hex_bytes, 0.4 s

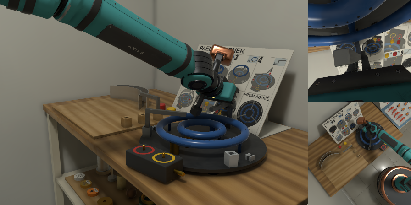R 237 229 880, 57 56 60, -73 0 69, 12. Camera 327, 0 25 97, 100 0 0

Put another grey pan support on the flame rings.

8137FF80E800800800FFF
